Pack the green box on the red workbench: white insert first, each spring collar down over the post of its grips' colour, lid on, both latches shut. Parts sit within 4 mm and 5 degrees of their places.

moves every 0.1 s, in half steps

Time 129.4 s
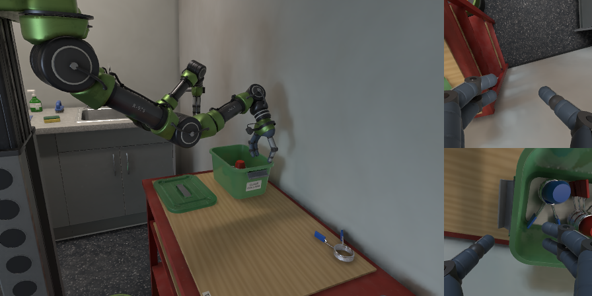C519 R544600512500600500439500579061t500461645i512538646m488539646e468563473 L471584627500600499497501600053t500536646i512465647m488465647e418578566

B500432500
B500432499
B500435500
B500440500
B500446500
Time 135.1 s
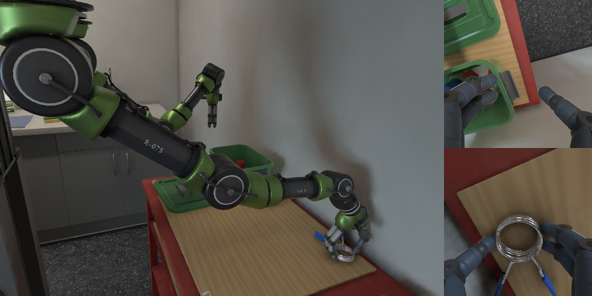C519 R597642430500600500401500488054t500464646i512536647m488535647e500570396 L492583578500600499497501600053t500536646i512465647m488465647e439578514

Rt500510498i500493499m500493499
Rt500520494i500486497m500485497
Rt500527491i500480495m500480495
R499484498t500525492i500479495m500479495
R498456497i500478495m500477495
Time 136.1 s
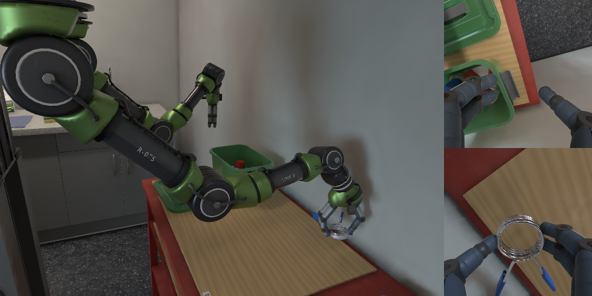C519 R588622432503600502401503513051t500468645i512536647m488535647e492578396 L492583578500600499497501600053t500536646i512465647m488465647e439578514

R394382556517616490500
R395384560520620490500
R395386560523620491500
R407398552521608492500
R424416542518588494500
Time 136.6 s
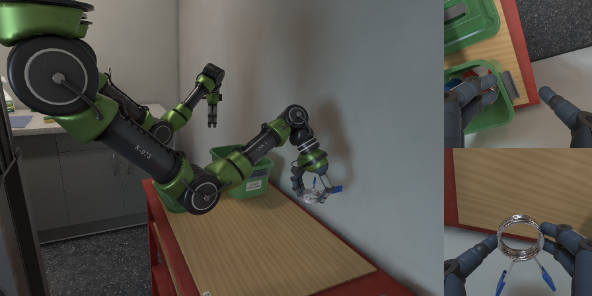C519 R569601444515598510439502579051t500468645i512536647m488535647e484580405 L492584578500600499497501600053t500536646i512465647m488465647e439578514

R447444527513562498500
R471468514
hold
hold
hold
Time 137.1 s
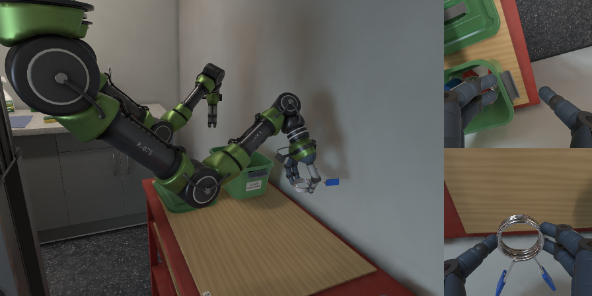C519 R564596447518598510457498590051t500468645i512536647m488535647e484578409 L492584578500600499497501600053t500536646i512465647m488465647e439578514

hold
hold
B500505500
B499513500
B497523500
B496532500
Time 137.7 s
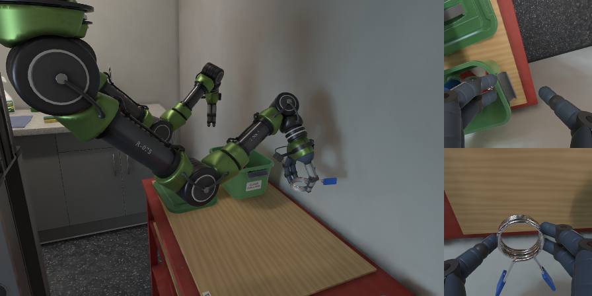C519 R562596450517598511456498590051t500468645i512536647m488535647e482578414 L490583581500600500497500600053t500536646i512465647m488465647e437578519

B496541500
B496548500
B495553500
B494557499
B494561499
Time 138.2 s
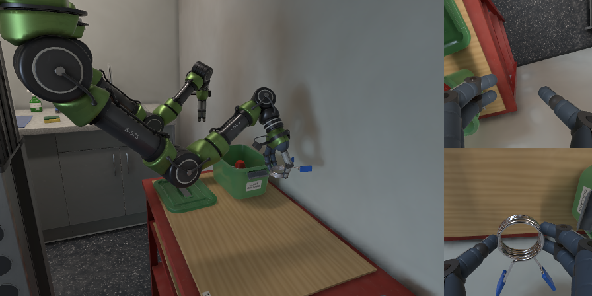C519 R549596474518598510456498590051t500468645i512536647m488535647e469578437 L477584605500600499497501600053t500536646i512465647m488465647e424578542

B494563500
B494563500
B493562500
B494559500
B495555500
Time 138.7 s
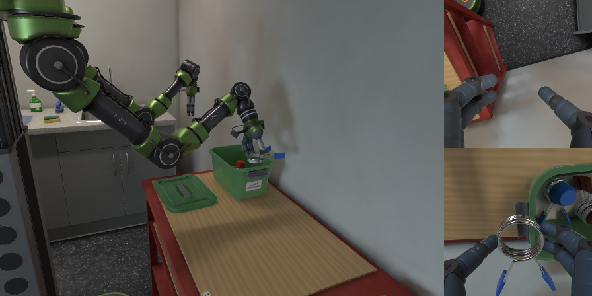C519 R533596504518598510457498590051t500468645i512536647m488535647e453578466 L461584635500600499498501600053t500536646i512465647m488465647e408578572

B495549500
Rt500523494m500477494 B495543500
B496535500
B498527500
B499518500
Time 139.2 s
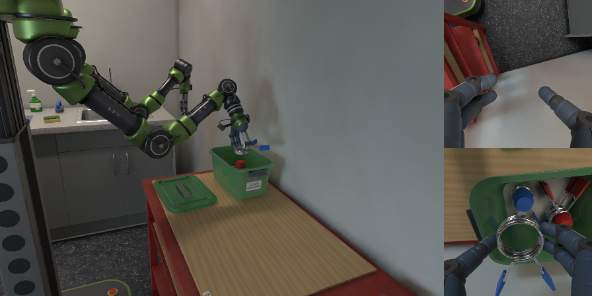C519 R523595523518598510457499590051t500467645i512536647m488535647e443578485 L451584655500600499498501600053t500536646i512465647m488465647e398578591

hold
hold
hold
hold
hold
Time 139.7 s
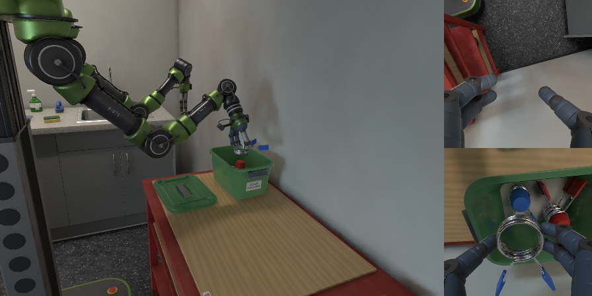C519 R523596524518598511457498590051t500467645i512535647m488534647e442578487 L451583655500600499498501600053t500536646i512465647m488465647e397578592

hold
hold
hold
hold
hold
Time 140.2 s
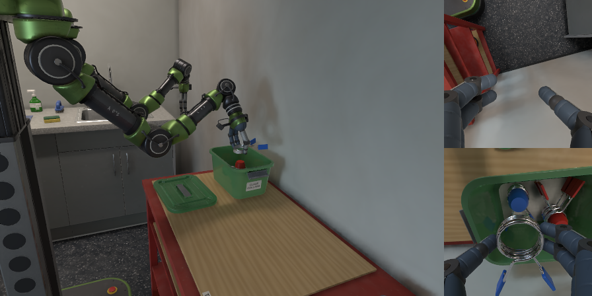C519 R522596525518598510457498590051t500467645i512535647m488534647e442578487 L450584656500600499498501600053t500536646i512465647m488465647e397578592

R499526498498500507500
R500556503492500513500
R498588504487502522500
R498602504485502526500
R497598502485502524500
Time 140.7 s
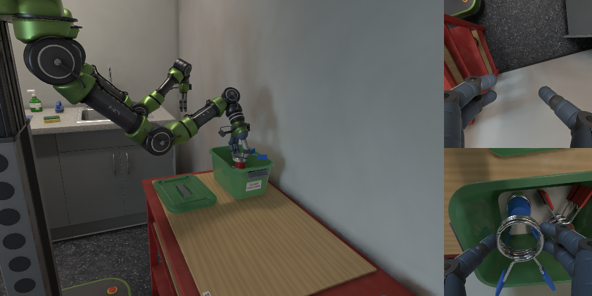C519 R522607526508600505457499590051t500467645i512535647m488534647e444576488 L450584656500600499498501600053t500536646i512465647m488465647e397578592

R496586498490500517500
R496568498
R496558495
R496556495
R498556494
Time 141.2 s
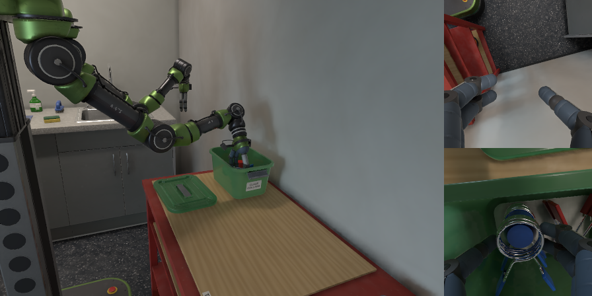C519 R522621526500600500457500590051t500467645i512535647m488534647e445574489 L450584656500600499498501600053t500536646i512465647m488465647e397578592

R498548494
R498538494
R499522496
hold
hold
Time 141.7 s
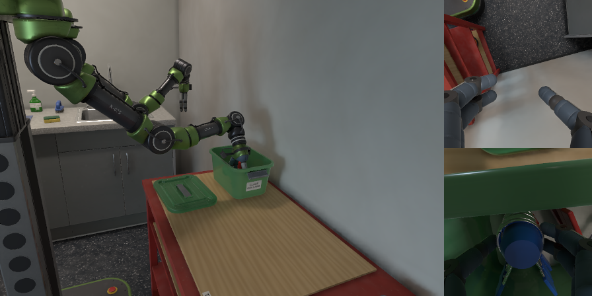C519 R522630525500600500457500590051t500467645i512535647m488534646e445575488 L450584656500600499498501600053t500536646i512465647m488465647e397578592

hold
hold
Rt500512498i500489498m500488498
Rt500501500i500500501m500500501
Rt500499500i500502500m500502500
Rt500498500i500503500m500503500
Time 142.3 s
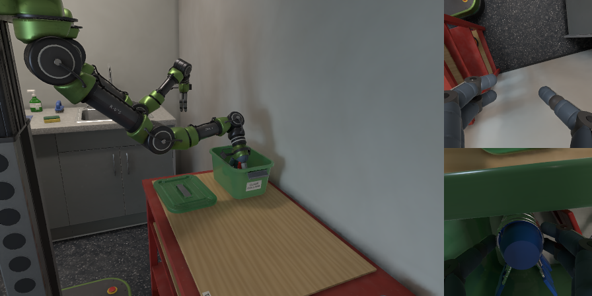C519 R522630525500600500457500590054t500465645i512537647m488536647e444575488 L450584656500600499498501600053t500536646i512465647m488465647e397578592

Rt500497500i500503500m500503500
Ri500502500m500502500
Rt500497500
R498500497i500499500
R498486497502500499500t500498500
R498464497504500495500
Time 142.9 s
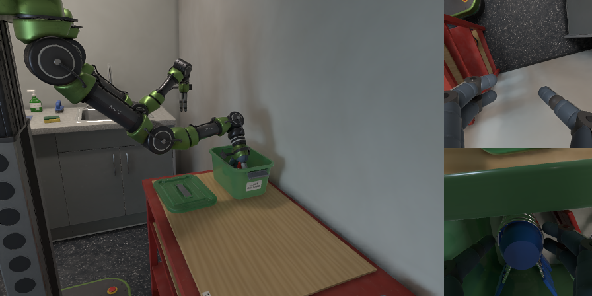C519 R522630525500600500457500590060t500461645i512539647m488539647e444575488 L450584656500600499498501600053t500536646i512465647m488465647e397578592

R498432497506500491500
R495402496508500484500
R495380496511500482500
R495368496513500480500
R496378495511502482500
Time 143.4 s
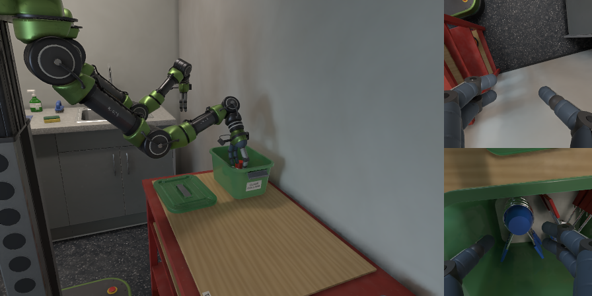C519 R521611525510599506457499590061t500461645i512539647m488539647e442578487 L450584656500600499498501600053t500536646i512465647m488465647e397578592

R496398495510502483500
R496430495
R498460497504500495500
hold
hold
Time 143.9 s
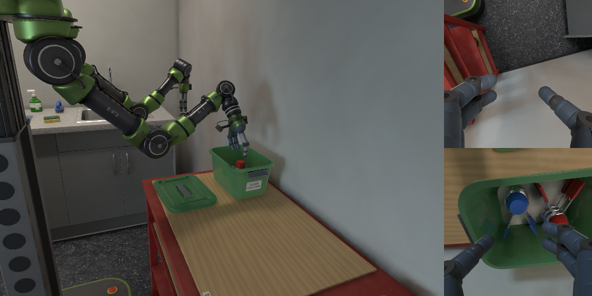C519 R521598525518598510458498591061t500461645i512539647m488539647e442578487 L450584656500600499498501600053t500536646i512465647m488465647e397578592

hold
hold
R499528498492500506500t500502500i500498499m500498499
R500560500484500512500t500509499i500493499m500493499
R500594503474500519500t500502500i500498500m500498500
R501610504471500521500t500509498i500493499m500493499
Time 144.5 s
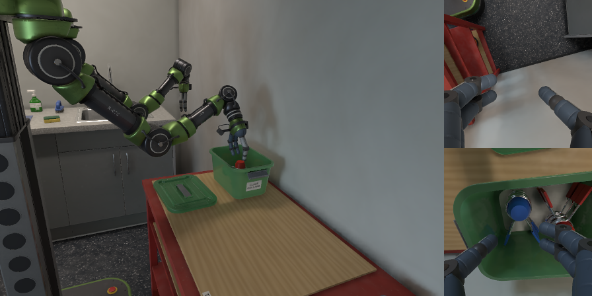C519 R521603525514599506458501591053t500465645i512535646m488535646e442577488 L450583656500600499498501600053t500536646i512465647m488465647e397578592

R500604503476500518500t500498500i500501500m500500501
R498588501484500512500t500498501i500501500m500501500
R497568500
R498552497
R498534497
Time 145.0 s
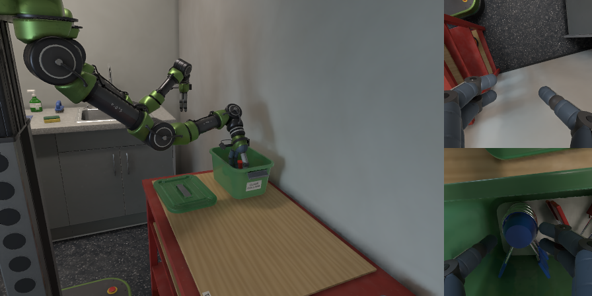C519 R522621526504600492457509590053t500464645i512535646m488535646e444573491 L450584656500600499498501600053t500536646i512465647m488465647e397578592

hold
hold
hold
hold
hold
R500498493
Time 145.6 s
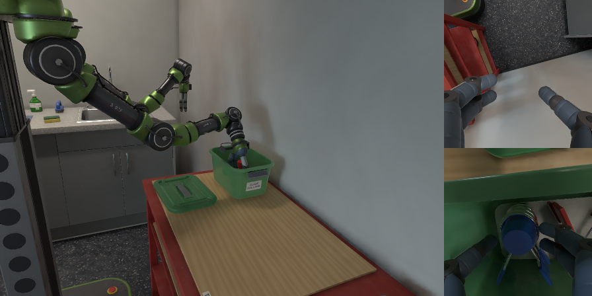C519 R521625526504600492457509590054t500464646i512535646m488535646e444573491 L450584656500600499498501600053t500536646i512465647m488465647e397578592

R500498490
R500498487
R500498487
R500498487
R502498489
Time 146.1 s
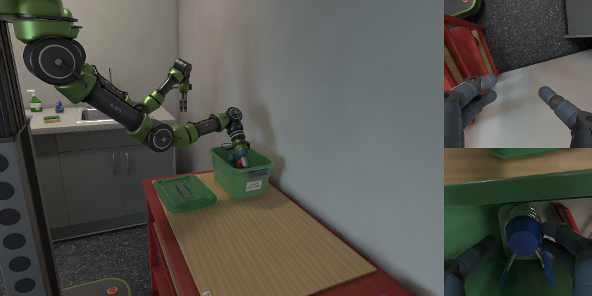C519 R522625524504600492457509590054t500464646i512536647m488536646e444574490 L450584656500600499498501600053t500536646i512465647m488465647e397578592

hold
R500498493i500499500
Rm500499500
Ri500498500
hold
Rm500498501
Ri500498500m500499500
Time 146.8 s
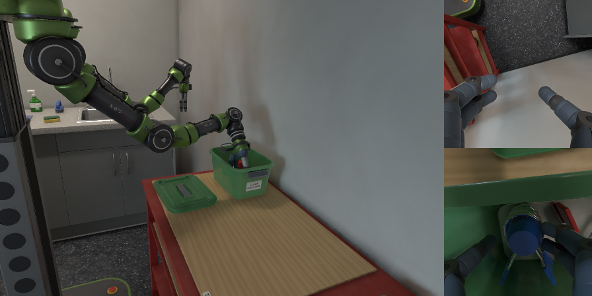C519 R522625524504600492457509590054t500464646i512536647m488536646e444574490 L450584656500600499498501600053t500536646i512465647m488465647e397578592

R497498500
R495498504
R493498510
R491498514
R491498514i500501500
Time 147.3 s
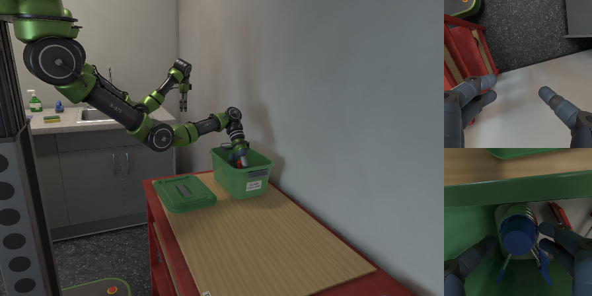C519 R521624526504600492457509590053t500464646i512534647m488535646e444574491 L450584656500600499498501600053t500536646i512465647m488465647e397578592

R493498510
R495500506
hold
hold
R496498498
hold
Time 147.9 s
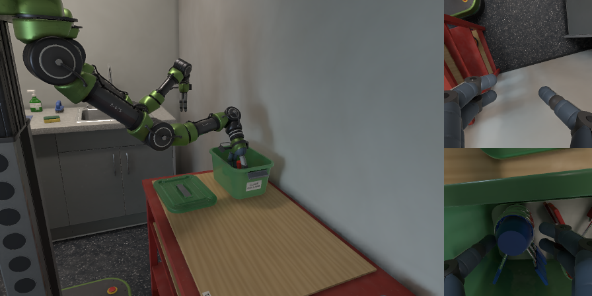C519 R521624527504600492457509590054t500463646i512535647m488535646e444573492 L450584656500600499498501600053t500536646i512465647m488465647e397578592

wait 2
Lt500501500
Rt500501499 Lt500506501i500494501m500494501
Lt500517503i500482503m500483503
Lt500531502i500471502m500469502
Rt500501500 Lt500531499i500471499m500469499
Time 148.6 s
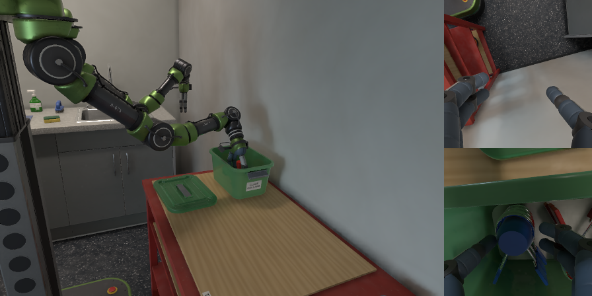C519 R520624527504600492457509590054t500464645i512535647m488535646e444573492 L450584656500600499498501600075t500546648i512454649m488455649e397578592

Lm500480498
Lt500511497i500487497m500489497
hold
hold
R499468498t500497500i500504500m500504500 L498506464500508500500t500497500i500504500m500503500
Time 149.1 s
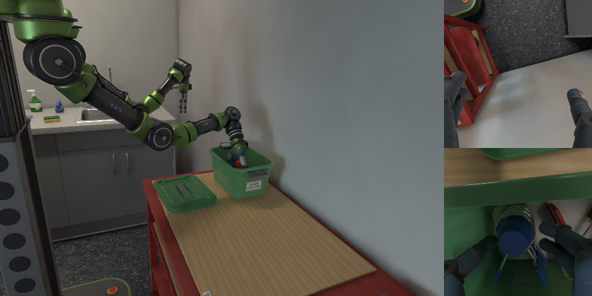C519 R520624527504600492457509590054t500464645i512535647m488535646e444573492 L450584656500600499498501600126t500574646i512427647m488427647e397578592

R499432498t500496500 L499514428500518500500t500489500i500512500m500512500
R498390497502500493500i500503500 L500522383500528500500t500489500i500512500
R494366489506498488500 L500528353500536500500t500490499i500511499m500510499
R484376455511488484500 L502532332500542500500t500490499i500511499m500510499
R470402413512476486500 L503534326500544500500t500489500i500512500m500511500
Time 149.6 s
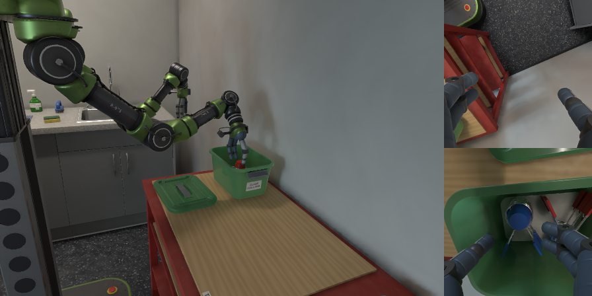C519 R520605526509599495456508589061t500461645i512538647m488538646e443575491 L451588635500600500516500599100t500560646i512443646m488442647e393588580

R459440374508464494500 L502534324500544500500t500488500i500513500m500512500
R454466350501458502500 L501536323500544500500t500488499i500513495m500512497
R451482340497454510500 L501536323500544500500t500489495i500512491m500512493
R451488337495452514500 L502536324500544500500t500488489i500514485m500513487
R451490340495452514500 L503536326498544501500t500487486i500512489m500512487
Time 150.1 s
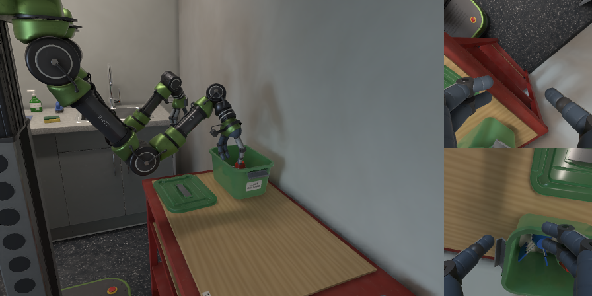C519 R513598502510600501436506577061t500460645i512538647m488538646e433590474 L451595603500600501542499591065t500543643i512462640m488460642e383598562

R452492344495454514500 L503536326498544501500t500488489i500511493m500511491
R458494367496460511500 L502538324497546500500t500489494i500504498m500509496
R467494395497470510500 L500536326499546498500t500492497i500505499m500502498
R478496434498480507500 L500536326499544498500t500497499m500504500
L501536327497544500500t500498498i500502499m500502499
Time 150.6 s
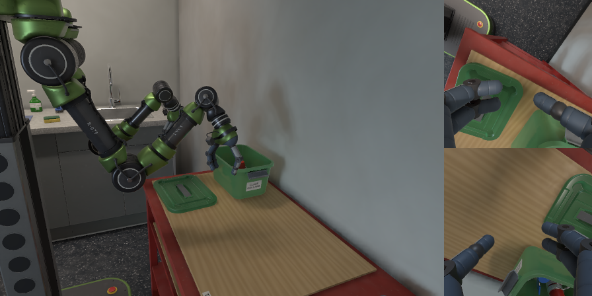C519 R504596474501600500416501555061t500460645i512538647m488538646e427597461 L452603565500600501570499571035t500526630i512475631m488473631e373602549

R493498488 L503538329498544501500t500496498i500503499m500504499
L502538332498544501500t500499500i500501500m500501500
L500532353498538501500t500497500i500502500m500501500
L500524383497530500500t500501501i500499500
L500514426i500499500
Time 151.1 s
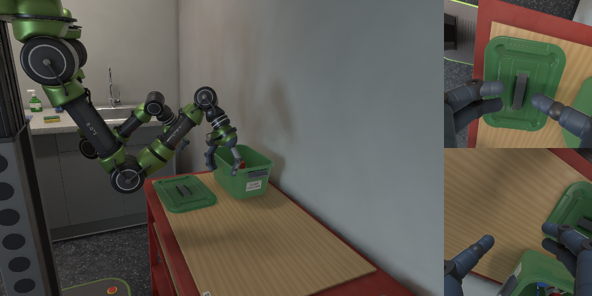C519 R503596472500600500415500553061t500460645i512538647m488538646e427597460 L452610534500600501587500549030t500524629i512477630m488476630e368603543

L499508461499510498500
L499502486499504498500
hold
hold
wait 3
R498498504 L497500502
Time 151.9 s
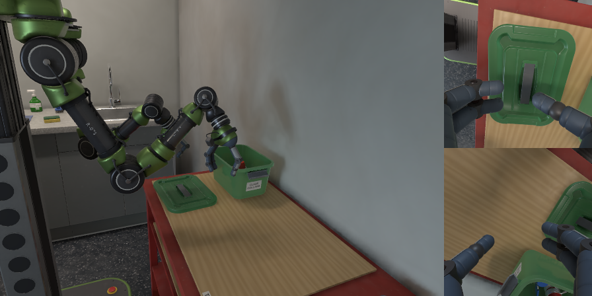C519 R504596472500600500415500553061t500460645i512538647m488538646e427597460 L453611529500600500589500545032t500525629i512476630m488476630e368603542

L496500505
hold
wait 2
L497498500
hold
L499502498
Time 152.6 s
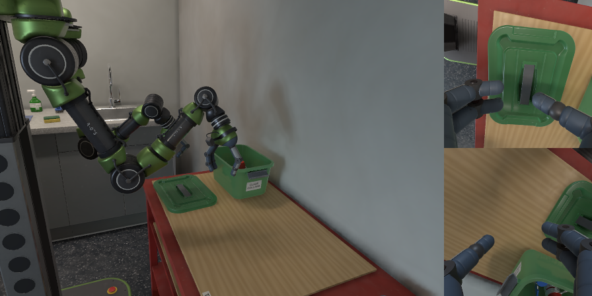C519 R504596473500600500415500553061t500460645i512538647m488538646e427597460 L452611530500600500589500545032t500525629i512476630m488476630e368603542

L508522491
L521546485
L534572475
L542588469
L545596467
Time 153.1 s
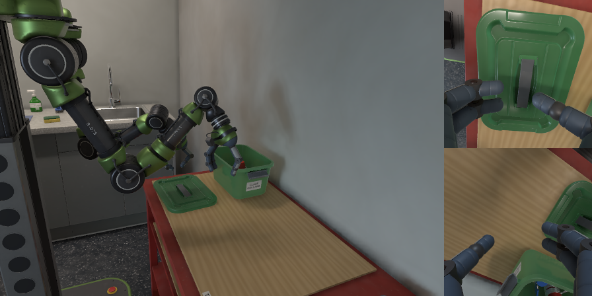C519 R504596473500600500415500553061t500460645i512538647m488538646e427597460 L458622526500600500589500546032t500525629i512476630m488476630e368603541

L545598467499500498500
L536590471
L526578478
L513562488
L506548495
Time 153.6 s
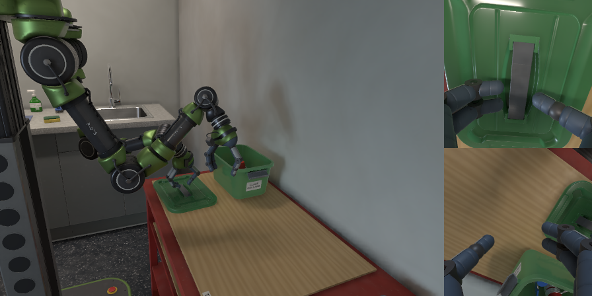C519 R504596473500600500415500553061t500460645i512538647m488538646e427597460 L464639521500600500589500546032t500525629i512476630m488476630e369603540

L500538500
L498532501
hold
L497510500
L497504500
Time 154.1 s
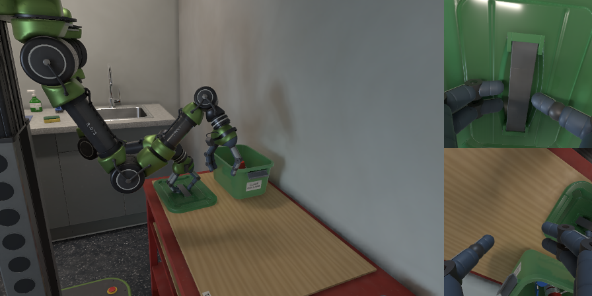C519 R503596473500600500415500553061t500460645i512538647m488538646e427597460 L465644521500600500589500546031t500524629i512476630m488476630e368603541

Lt500501501
Li500500501
Lm500499501
Rt500496500i500504500m500504500 Lt500497501i500503501m500503501
Rt500487500i500513500m500513500 Lt500496501i500504501m500504501
Rt500486500i500514500m500514500 Lt500495500i500504500
Lt500495500i500504501m500505501
Lt500500499i500504500m500505500
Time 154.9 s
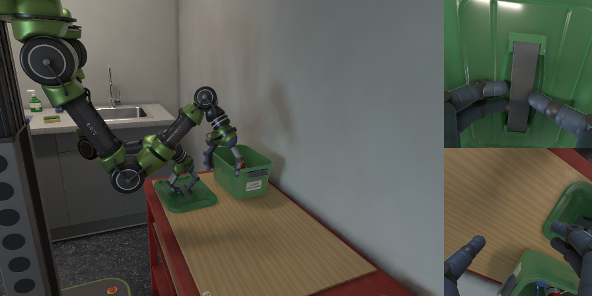C519 R504596473500600500415500553086t500447645i512551647m488551647e427597460 L465644521500600500589500545023t500520630i512481630m488481630e368603541

Lt500501500i500504501
Li500504500m500505500
Li500504500m500504500
Li500504500m500499500
Lt500496498i500501499m500502499
